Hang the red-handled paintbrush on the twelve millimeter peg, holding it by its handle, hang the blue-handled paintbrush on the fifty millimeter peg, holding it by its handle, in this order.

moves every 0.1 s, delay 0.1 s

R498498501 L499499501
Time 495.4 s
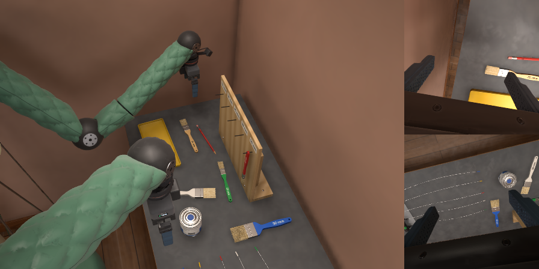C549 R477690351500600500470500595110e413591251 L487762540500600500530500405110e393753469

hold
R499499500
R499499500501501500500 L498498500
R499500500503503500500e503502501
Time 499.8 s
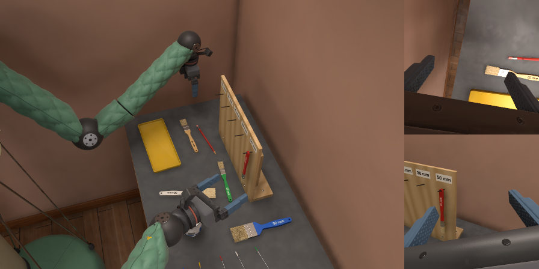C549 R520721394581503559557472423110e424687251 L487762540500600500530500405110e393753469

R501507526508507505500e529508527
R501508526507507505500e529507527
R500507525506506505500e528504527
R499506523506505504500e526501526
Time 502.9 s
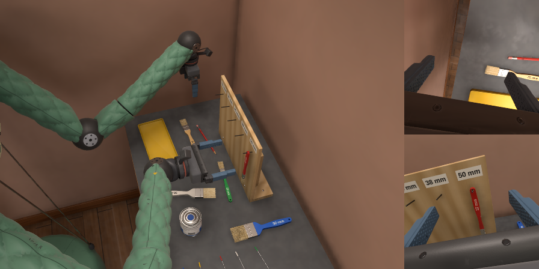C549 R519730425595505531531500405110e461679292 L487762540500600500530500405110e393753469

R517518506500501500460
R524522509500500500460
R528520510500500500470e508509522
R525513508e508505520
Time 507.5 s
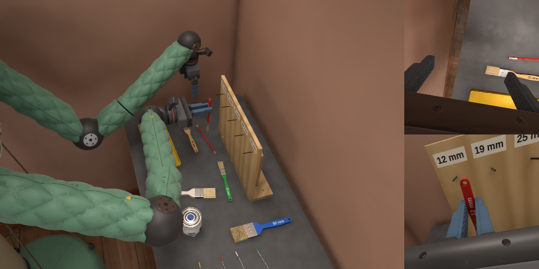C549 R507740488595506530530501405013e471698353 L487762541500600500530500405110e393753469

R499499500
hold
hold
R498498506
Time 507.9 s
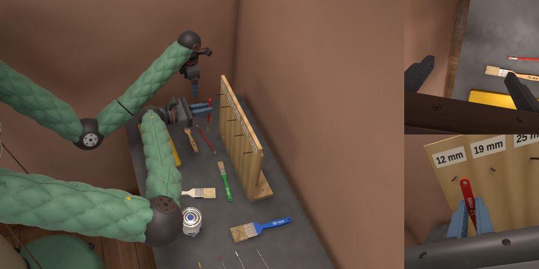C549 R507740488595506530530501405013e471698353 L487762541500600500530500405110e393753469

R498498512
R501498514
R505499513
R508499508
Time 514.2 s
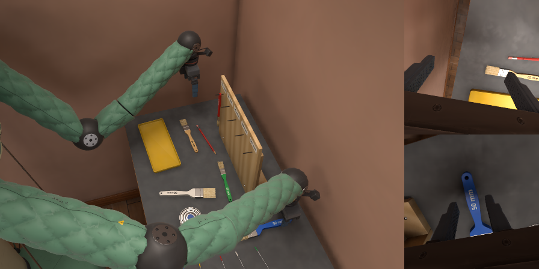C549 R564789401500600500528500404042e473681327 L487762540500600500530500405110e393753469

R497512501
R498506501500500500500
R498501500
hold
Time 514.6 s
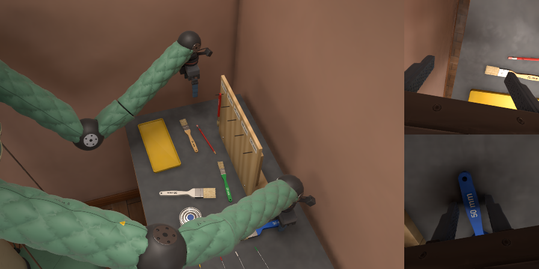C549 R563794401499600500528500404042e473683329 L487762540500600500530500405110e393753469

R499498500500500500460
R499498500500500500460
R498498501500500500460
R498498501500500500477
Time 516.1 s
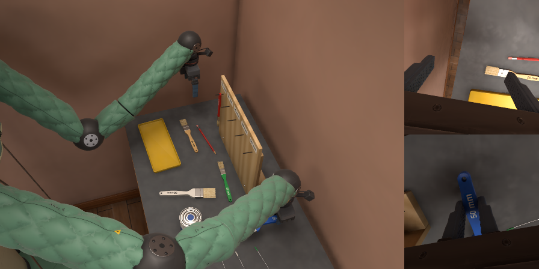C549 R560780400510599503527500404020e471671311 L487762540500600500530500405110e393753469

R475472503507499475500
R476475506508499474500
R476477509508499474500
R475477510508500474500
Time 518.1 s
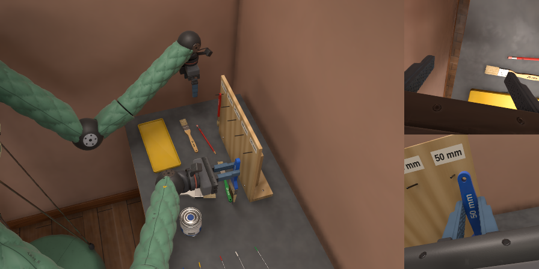C549 R527741422596505529529500404020e455694289 L487762540500600500530500405110e393753469

R498498507
R498497513
R501498515
R504499514
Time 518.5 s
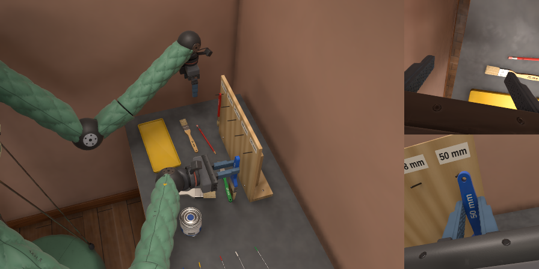C549 R527741425596505529529500404020e456695293 L487762540500600500530500405110e393753469

R506499510
R507499505
R507499503
R508500503
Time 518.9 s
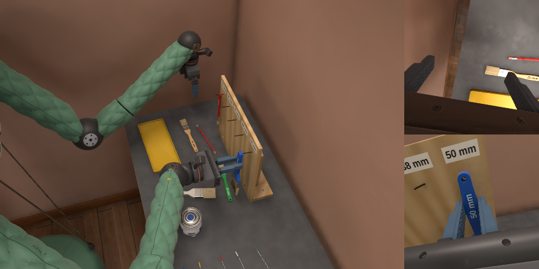C549 R530741429596505529529500404020e457696296 L487762540500600500530500405110e393753469

R509500504e506499511
R510500504
R508499503
R505499502
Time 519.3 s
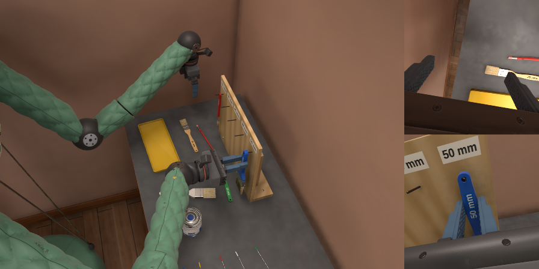C549 R535742430596505529529500404020e459695298 L487762540500600500530500405110e393753469

hold
R499499501
hold
hold
R499498501500500500535
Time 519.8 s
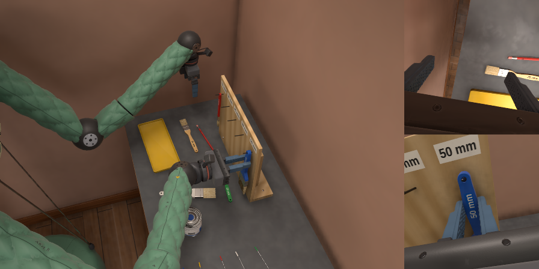C549 R536742430596505529529500404020e459695299 L487762540500600500530500405110e393753469

hold
hold
hold
hold
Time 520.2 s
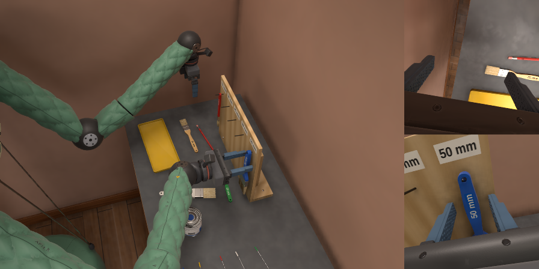C549 R536742431596505529529500404055e459695299 L487762540500600500530500405110e393753469

hold
R496498500
R488498498
R477497494
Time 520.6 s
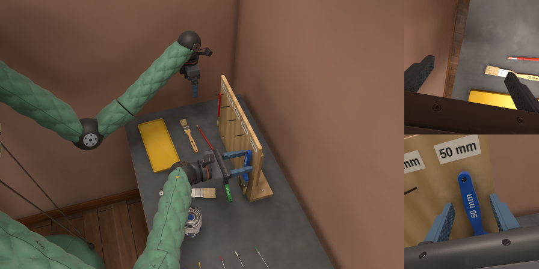C549 R534742430596505529529500404055e458695298 L487762540500600500530500405110e393753469

R462493489
R450488486e491499483
R449485487e492497483
R459484490e493498487
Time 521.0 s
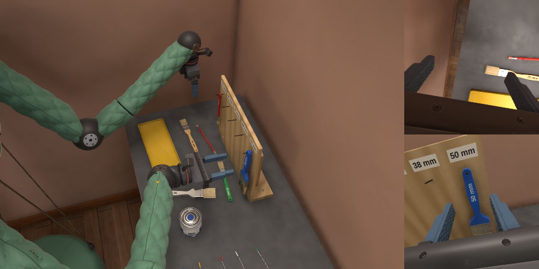C549 R516738424595505529529500404055e454695289 L486762540500600500530500405110e393753469

R472487493e495499492
R484491497
R492496499
R497498500
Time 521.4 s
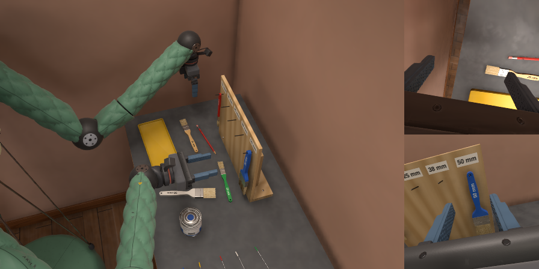C549 R508735422596505529529500404055e452694286 L487762540500600500530500405110e393753469

hold
hold
hold
hold
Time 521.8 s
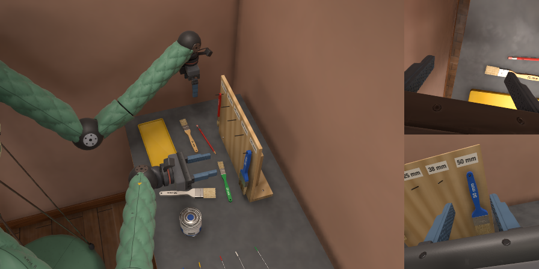C549 R508735421596505529529500404055e452694286 L487762540500600500530500405110e393753469

hold
hold
hold
hold
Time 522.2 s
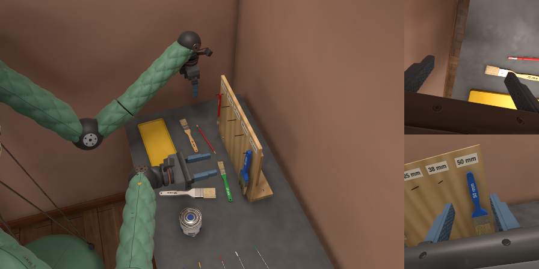C549 R508735422596505529529500404055e452694286 L487762540500600500530500405110e393753469

done
